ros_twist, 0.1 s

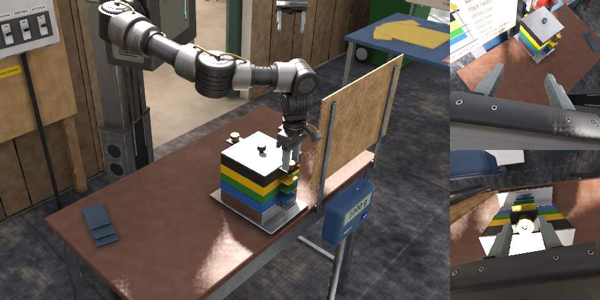R 624 -249 226, 0 0 -100, -28 -96 0, 45. L 487 210 479, 20 -67 -71, -96 -28 0, 71. Base. Camera 852 -1424 1049, -29 78 -55, 93 36 1

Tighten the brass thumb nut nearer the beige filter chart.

right_twist: {linear: {x: 0.000, y: 0.000, z: 0.000}, angular: {x: 0.00, y: 0.00, z: 0.00}}
right_gripper: {position: 0.045}
left_twist: {linear: {x: 0.000, y: 0.000, z: 0.000}, angular: {x: 0.00, y: 0.00, z: 0.00}}
left_gripper: {position: 0.071}
cmd_vel: {linear: {x: 0.000, y: 0.000}, angular: {z: 0.00}}
